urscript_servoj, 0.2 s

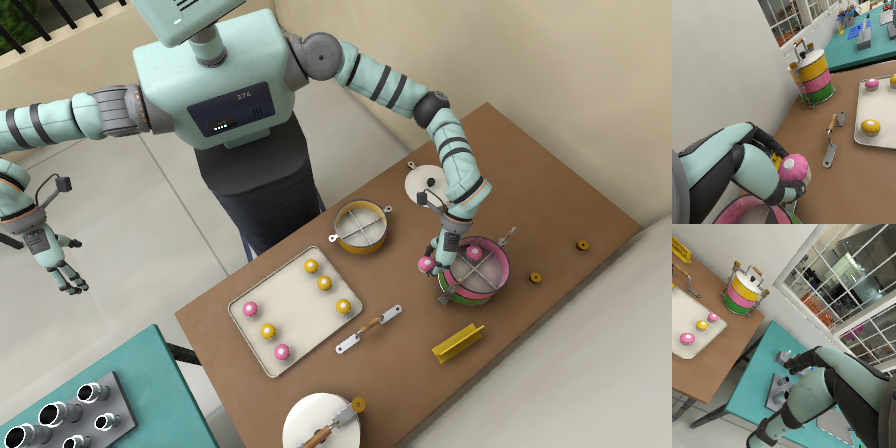R joints -32 92 66 129 117 -91 62, 367 -389 334, 0 0 -100, 100 0 0, 81, tips 13 -10 103, 18 89 104, 3 90 105. L joints 47 57 -18 86 102 -84 28, 587 295 181, -10 -25 -96, -93 37 0, 19, tips 12 -17 104, 13 -61 105, 6 -37 56. Torso joints 221. Base. Camera 794 34 1020, -41 11 -90, 36 93 -6
servoj([-0.5646, 1.6014, 1.1487, 2.2524, 2.0395, -1.5826, 1.0851]) # right
rq_move(0) # right
set_thumb([0.013, -0.010, 0.103]) # right
set_index([0.018, 0.089, 0.104]) # right
set_middle([0.003, 0.090, 0.105]) # right
servoj([0.8270, 1.0009, -0.3194, 1.4935, 1.7861, -1.4621, 0.4878]) # left
rq_move(194) # left
set_thumb([0.012, -0.017, 0.104]) # left
set_index([0.013, -0.061, 0.105]) # left
set_middle([0.006, -0.037, 0.056]) # left
set_torso([0.221])
set_base([0.000, 0.000, 0.0000])

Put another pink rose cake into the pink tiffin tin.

servoj([0.8721, 1.0411, -0.2871, 1.3372, 1.9094, -1.5388, 0.3396]) # left
rq_move(241) # left
set_thumb([0.013, -0.021, 0.103]) # left
set_index([0.013, -0.057, 0.105]) # left
set_middle([0.006, -0.037, 0.055]) # left
set_base([0.000, 0.000, 0.0001])
